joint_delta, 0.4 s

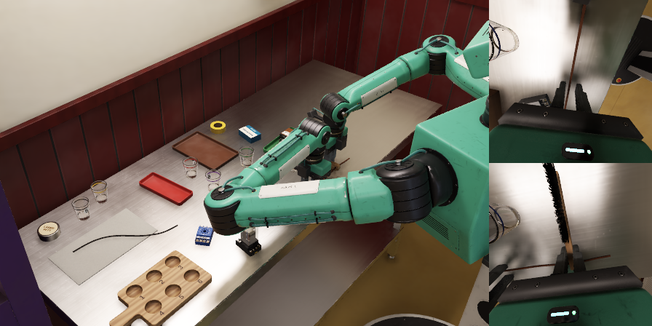R joints 93 11 -106 96 -88 74 -113, 526 46 12, 0 0 -100, 29 -96 0, 11. L joints 66 48 -77 125 74 -95 0, 453 186 12, 0 1 -100, -96 -28 0, 20. Torso joints 597. Base. Camera -481 1002 1038, 68 -43 -60, -53 -85 0

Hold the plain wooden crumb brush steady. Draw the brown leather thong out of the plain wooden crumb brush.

R500500500500500500500490 L500501500501501501499480 B500500500
